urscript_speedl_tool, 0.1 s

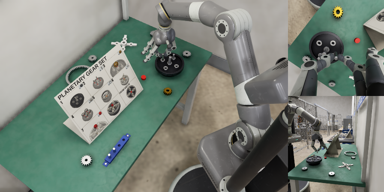R 96 1054 1029, 0 100 -1, -99 0 -17, 7, tips 0 -17 176, 30 103 173, 0 14 178, -30 103 173. Base. Camera 1199, 0 82 58, 100 1 0

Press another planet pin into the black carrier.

speedl(in_tool([-0.127, -0.028, 0.104, 0.00, 0.00, 0.00]), a=5)
rq_move(255)
set_thumb([0.000, 0.000, 0.000])
set_index([0.000, 0.000, 0.000])
set_middle([0.000, 0.000, 0.000])
set_ring([0.000, 0.000, 0.000])
set_base([0.000, 0.000, 0.00])
